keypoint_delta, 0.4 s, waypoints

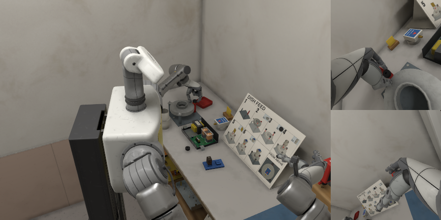R 408 729 804, -10 24 97, 99 12 7, 104, tips 9 -10 133, 25 112 135, 7 113 135, -11 113 131. L 140 1075 1715, -1 100 -1, -100 -1 -7, 19, tips 15 -27 134, 16 -74 135, 7 -48 69, -11 -46 62. Base. Camera 1165, -2 55 83, 100 4 0

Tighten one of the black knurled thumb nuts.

R501501500501499499501499499 L501501500516499467488499533t500502500i500498500m500501509r500503508 B501499500
